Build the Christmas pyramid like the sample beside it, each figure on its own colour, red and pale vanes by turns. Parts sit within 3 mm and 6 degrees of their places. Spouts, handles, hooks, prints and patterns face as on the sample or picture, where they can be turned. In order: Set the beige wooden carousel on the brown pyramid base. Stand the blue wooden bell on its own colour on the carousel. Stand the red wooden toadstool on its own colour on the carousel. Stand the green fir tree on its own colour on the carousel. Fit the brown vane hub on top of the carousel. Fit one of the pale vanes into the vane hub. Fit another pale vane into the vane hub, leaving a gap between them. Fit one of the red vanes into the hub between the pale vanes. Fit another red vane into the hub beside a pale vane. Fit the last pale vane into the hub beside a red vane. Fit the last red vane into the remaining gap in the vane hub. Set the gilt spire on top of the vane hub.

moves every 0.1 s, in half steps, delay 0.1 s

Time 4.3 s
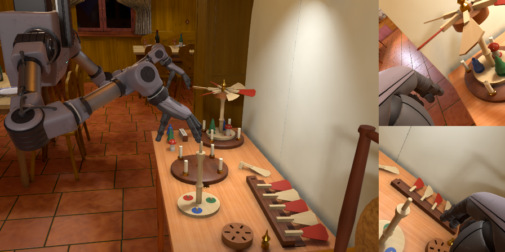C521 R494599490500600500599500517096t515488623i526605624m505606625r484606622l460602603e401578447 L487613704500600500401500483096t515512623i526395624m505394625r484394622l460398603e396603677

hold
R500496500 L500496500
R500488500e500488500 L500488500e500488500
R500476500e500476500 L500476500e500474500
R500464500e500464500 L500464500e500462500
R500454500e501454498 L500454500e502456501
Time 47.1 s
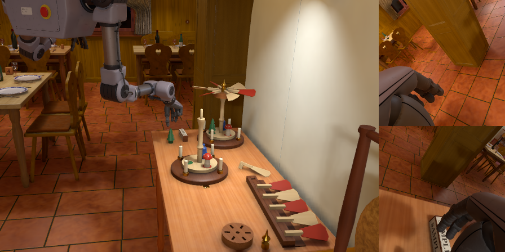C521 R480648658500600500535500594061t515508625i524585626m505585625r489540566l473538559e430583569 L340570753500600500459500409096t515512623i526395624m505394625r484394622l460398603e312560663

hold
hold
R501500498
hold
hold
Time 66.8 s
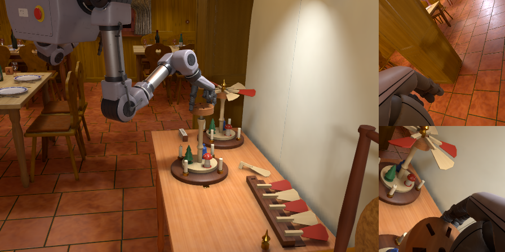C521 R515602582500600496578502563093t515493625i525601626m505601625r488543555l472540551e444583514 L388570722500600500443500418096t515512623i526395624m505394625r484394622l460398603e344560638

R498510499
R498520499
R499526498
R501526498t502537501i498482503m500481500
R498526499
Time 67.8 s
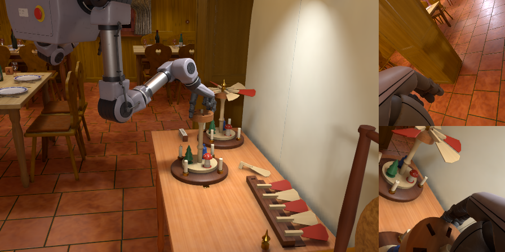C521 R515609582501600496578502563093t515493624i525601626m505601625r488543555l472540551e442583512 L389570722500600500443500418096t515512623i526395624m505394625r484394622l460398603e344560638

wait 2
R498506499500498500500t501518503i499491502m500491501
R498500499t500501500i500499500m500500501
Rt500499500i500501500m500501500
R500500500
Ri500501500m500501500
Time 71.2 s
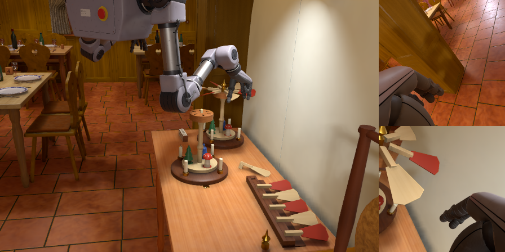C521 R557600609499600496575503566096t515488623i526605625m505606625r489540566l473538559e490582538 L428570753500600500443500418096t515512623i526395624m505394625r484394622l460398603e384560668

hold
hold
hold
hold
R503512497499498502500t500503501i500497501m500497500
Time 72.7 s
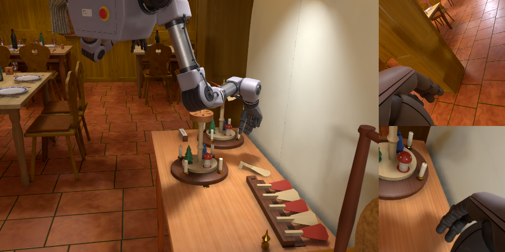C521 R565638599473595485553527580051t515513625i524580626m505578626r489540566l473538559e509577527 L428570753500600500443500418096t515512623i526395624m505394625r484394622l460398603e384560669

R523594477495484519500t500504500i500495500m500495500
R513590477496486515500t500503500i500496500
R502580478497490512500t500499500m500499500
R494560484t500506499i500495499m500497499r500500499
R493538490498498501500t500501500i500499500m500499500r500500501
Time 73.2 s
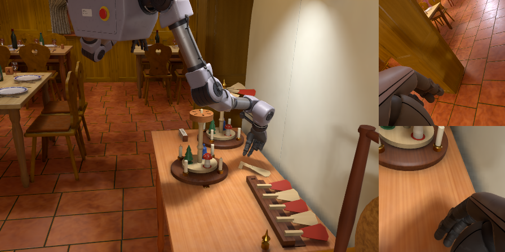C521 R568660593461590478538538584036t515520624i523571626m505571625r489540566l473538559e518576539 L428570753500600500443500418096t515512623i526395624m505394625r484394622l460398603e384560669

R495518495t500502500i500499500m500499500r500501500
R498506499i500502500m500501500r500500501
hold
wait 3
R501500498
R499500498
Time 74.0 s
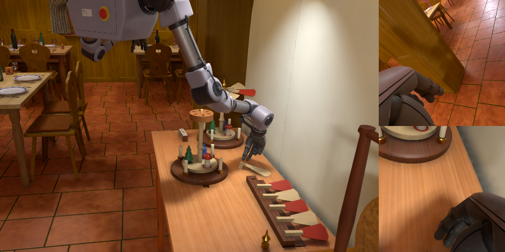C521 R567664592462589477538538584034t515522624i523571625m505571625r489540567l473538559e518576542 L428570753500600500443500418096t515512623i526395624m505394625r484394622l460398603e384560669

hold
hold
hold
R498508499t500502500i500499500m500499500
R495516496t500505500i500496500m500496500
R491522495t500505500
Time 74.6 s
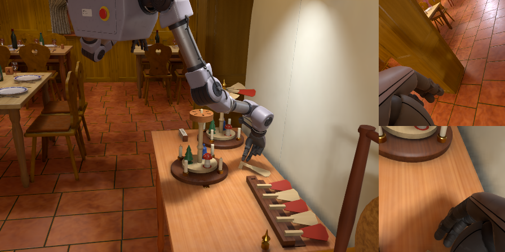C521 R567665592462589477538538584032t515523624i523571625m505570625r489540567l473538559e517576542 L428570753500600500443500418096t515512623i526395624m505394625r484394622l460398603e384560669

R491518495t500505500i500496500m500495500
R495512496t500504500i500496500m500495500
Rt500504500i500496500m500495500
Rt500504500i500496500m500495500
Rt500504500i500496500m500495500
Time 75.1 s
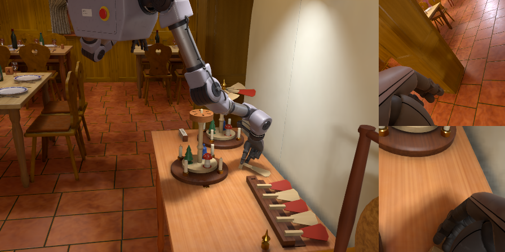C521 R565668591462589477538538584018t515531624i522564625m505562625r489540567l473538559e517576543 L428570753500600500443500418096t515512623i526395624m505394625r484394622l460398603e384560669

Rt500504500i500496500m500495500
Rt500504500i500496500m500495500
Rt500499500i500496500m500501500
Rt500499500i500495500m500501500
R500500500t501508498i500498499m500496498r500500499
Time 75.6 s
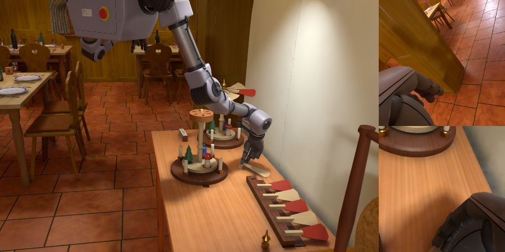C521 R565668591462589477538538584011t515532625i521559625m505559626r489540567l473538559e517576543 L428570753500600500443500418096t515512623i526395624m505394625r484394622l460398603e384560669

Rt502523492i499493497m500489495r500500497l500500498
R500498500t504534485i499487494m500484492
R500486500t504534483i499483493m500483491r500500497l500500497
R500472500501502498500t504533484r500500497
R499448502501508496500r500500497l500500498
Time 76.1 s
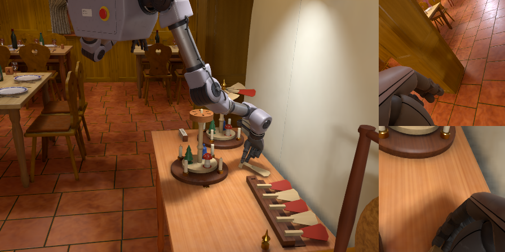C521 R565666591462589477538538584007t515536624i521559625m505558625r489540563l473538557e517576542 L428570753500600500443500418096t515512623i526395624m505394625r484394622l460398603e384560669

R496426507502516492500r500500497l500500498
R490410512503524488500r500500497l500500498
R488406513504528485500
R487400515504532485500r500501497l500501498
R487400515504534485500
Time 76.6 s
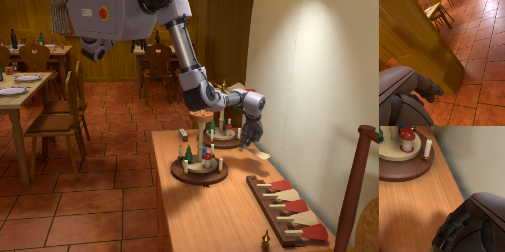C521 R564645594468594485556531576007t515536624i521559625m505558625r489540559l473538554e511576527 L428570753500600500443500418096t515512623i526395624m505394625r484394622l460398603e384560669

R489402518504534485500
R487402517504532485500r500501499l500501498
R487402517504532485500
R487402517502534484500
R489402518502534484500r500501499l500501500
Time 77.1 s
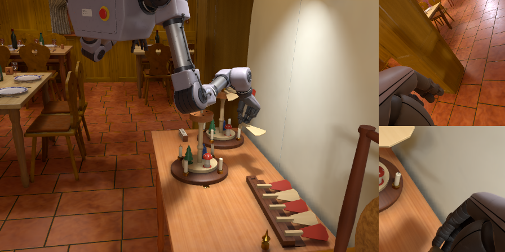C521 R561620598479598497580519557007t515536624i521559625m505558625r488542556l472540551e503576520 L428570753500600500443500418096t515512623i526395624m505394625r484394622l460398603e384560669

R489402518505532483500
R489406516504530485500
R488418513502528486500
R492434514501522490500
R495460509500514494500
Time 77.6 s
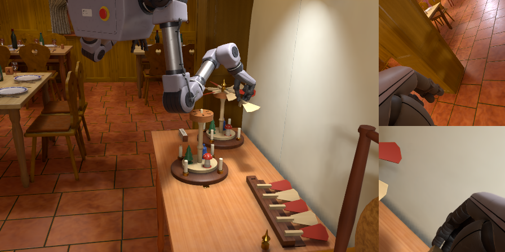C521 R559596602494600504594505533007t515536624i521559625m505558625r488543555l472540551e493581533 L428570753500600500443500418096t515512623i526395624m505394625r484394622l460398603e384560669

R499480504
hold
R499500502500500500500
hold
B499500500
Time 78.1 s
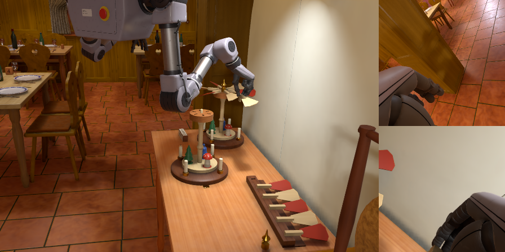C521 R558593603496600504596503529007t515536624i521559625m505558625r488543555l472540551e490583540 L428570753500600500443500418096t515512623i526395624m505394625r484394622l460398603e384560669

B492502500
B481506499
R497502497 B467511498
B455515498
B445518498
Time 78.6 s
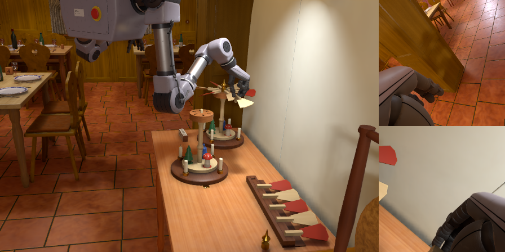C521 R551593597496600504596503529007t515536624i521559625m505558625r488543555l472540551e484583535 L421570747500600500443500418096t515512623i526395624m505394625r484394622l460398603e379560664

B440519498
B440519497
B443518497
B449516497
B459513498
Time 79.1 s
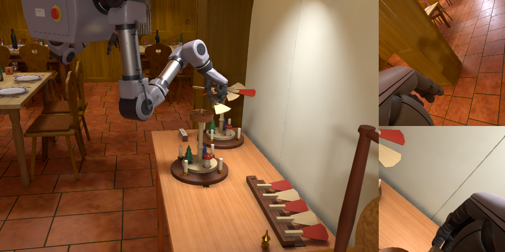C521 R526593576496600504596503528007t515536624i521559625m505558625r488543555l472540551e459583516 L397570727500600500442500418096t515512623i526395624m505394625r484394622l460398603e355560646

B471510499
Rt505532485m500482491 B485505500
hold
hold
hold
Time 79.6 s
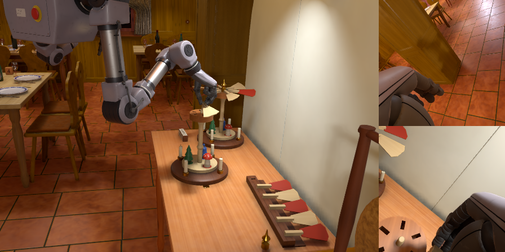C521 R517593569496600504596503528006t515536624i521558625m505557625r488543555l472540551e447583507 L389570721500600500442500419096t515512623i526395624m505394625r484394622l460398603e344560637

hold
hold
R499502502
R498510508500502494500
R496518515497504489500
R493526519497504487500
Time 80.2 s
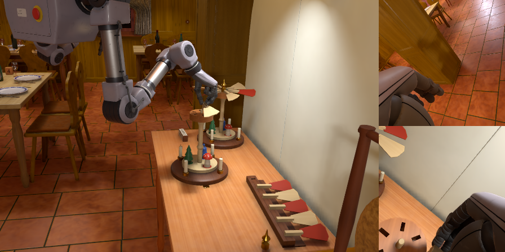C521 R517594570497600504596501527006t515536624i521558625m505557625r488543555l472540551e446583508 L389570721500600500442500419096t515512623i526395624m505394625r484394622l460398603e344560638

R495524517498504485500
R497516510
hold
hold
R500500500
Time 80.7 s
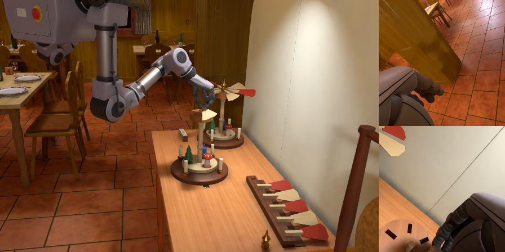C521 R517598573506600502597493525006t515536624i521558625m505557625r488543555l472540551e436583514 L389570721500600500442500419096t515512623i526395624m505394625r484394622l460398603e344560638

hold
hold
hold
R502500501
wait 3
R500506500
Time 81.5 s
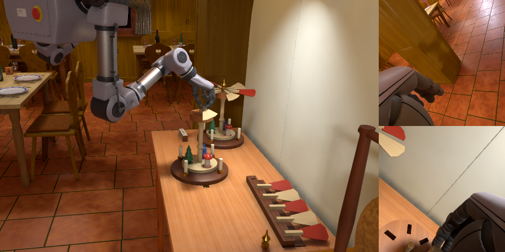C521 R517598573506600503597493525006t515536624i521558625m505557625r488543555l472540551e436583514 L389570721500600500442500419096t515512623i526395624m505394625r484394622l460398603e344560638

R500512500
R498514499
R500514500
R500516500
R498520499498500499500
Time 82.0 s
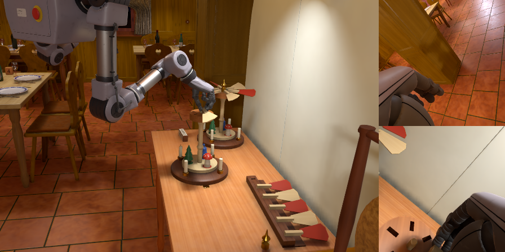C521 R517601573506600503597493525006t515536624i521558625m505557625r488543555l472540551e435583513 L389570721500600500442500419096t515512623i526395624m505394625r484394622l460398603e344560638

R498526499
R496530499498500499500
R497532497502500501500
R495532496508500502500
R495524496507500504500
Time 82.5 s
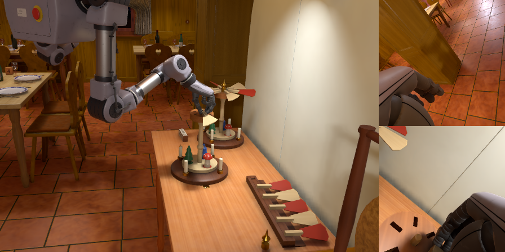C521 R517605573507600504597492525006t515536624i521558625m505557625r488543555l472540551e434583512 L389570721500600500442500419096t515512623i526395624m505394625r484394622l460398603e344560638

hold
R496516501t504533484m500483491
hold
R496514499t503526489i499488495m500487494
R496508499500500500500t501509497i500496498m500495498
R498502499t500499500i500501500m500500501
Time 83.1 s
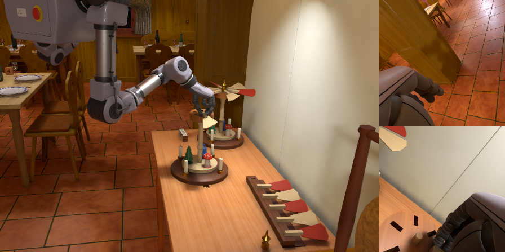C521 R517605573507600506597492524007t515536624i521559625m505557625r488543555l472540551e435583509 L389570721500600500442500419096t515512623i526395624m505394625r484394622l460398603e344560638

Rm500501500
R500502500i500501500
Rt500499500m500501499
R500500500t500497500i500503500m500502499
R500490500t500495500i500504500m500504499
R501480498500502500500i500503500m500503500
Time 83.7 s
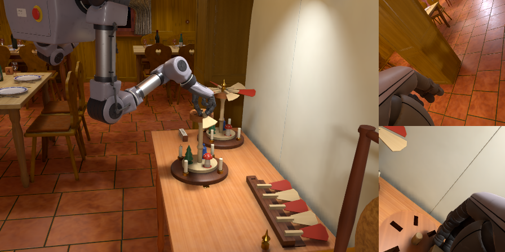C521 R517605573507600506597492524013t515533624i522562625m505560625r488543555l472540551e435583509 L389570721500600500442500419096t515512623i526395624m505394625r484394622l460398603e344560638

R507470483500508500500t500498500i500501500r500499503l500499503
R512466466500516500500i500499500r500498506l501498505
R519472447500524500500t500501500r500497507l501498506
R522486437500530500500r500499506
R523494434499532502500r500500505l500499503
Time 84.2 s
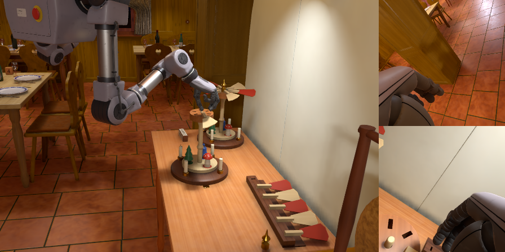C521 R520598565507600506599492511018t515530624i522563625m505563625r489540562l473538557e439583506 L389570721500600500442500419096t515512623i526395624m505394625r484394622l460398603e344560638

R522494437499530502500
R517494455500522500500
R511496468498516499500l500500501
hold
R503500497
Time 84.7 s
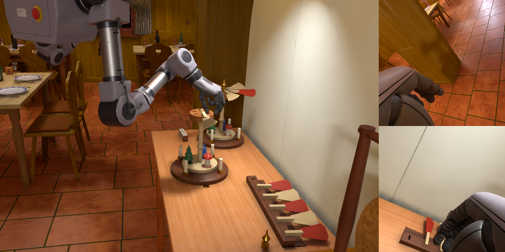C521 R524597553508600504599493491017t515531624i522563625m505563625r489540566l473537559e448580493 L389570721500600500442500419096t515512623i526395624m505394625r484394622l460398603e344560638

R500500500500500500500
hold
B501499500
B506492500
R502500501 B514480501
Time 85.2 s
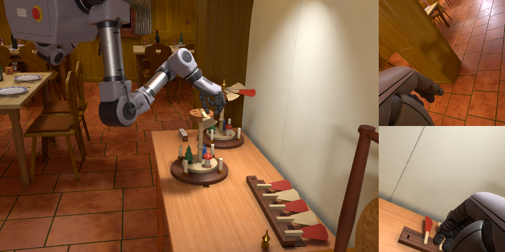C521 R524597553508600504599493490017t515531624i522563625m505563625r489540566l473537559e448580493 L389570721500600500442500419096t515512623i526395624m505394625r484394622l460398603e344560638

B522467502
B528458502
B531454502
B529458502
B524466502
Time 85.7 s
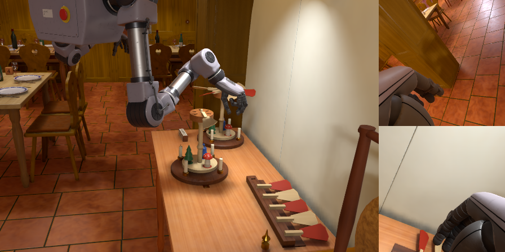C521 R547597553508600504599493491017t515531624i522563625m505563625r489540566l473537559e469580493 L411570721500600500442500418096t515512623i526395624m505394625r484394622l460398603e364560637

B515478502
B506491501
hold
hold
hold
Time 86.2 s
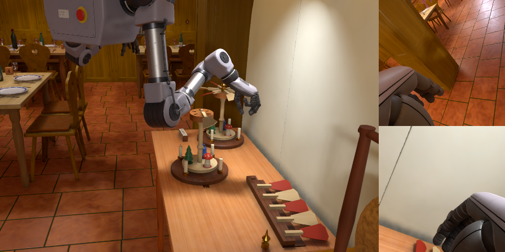C521 R556597553508600504599493492017t515531624i522563625m505563625r489540566l473537559e481580493 L420570721500600500443500418096t515512623i526395624m505394625r484394622l460398603e376560637

hold
hold
R503508490500506500500t500497500i500503500m500503500
R508518477500512500500t500493500i501507500m500507500
R513534460500522500500
R519544447500530500500
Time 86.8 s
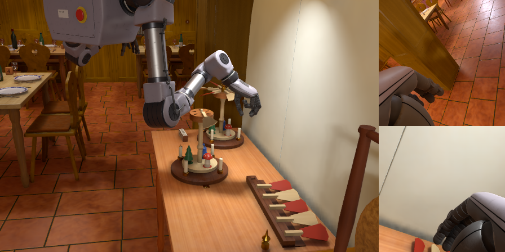C521 R557599551508600504599493487023t515528624i522566625m505566625r489540566l473537559e482579491 L420570721500600500443500418096t515512623i526395624m505394625r484394622l460398603e376560637

R521552439499536502500
R524554436499538502500
R523556432499538502500
R523556434500538500500
R523556434500538500500
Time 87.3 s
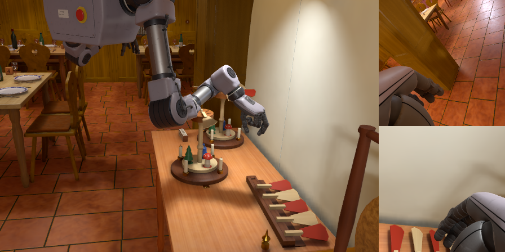C521 R562612536507600502591494458031t515524624i523570625m505570625r489540566l473537559e487575479 L420570721500600500443500418096t515512623i526395624m505394625r484394622l460398603e376560637

R522554436499538502500
R523554434499538502500
R524554436500538500500
R522554436500536500500
R522554436499538502500
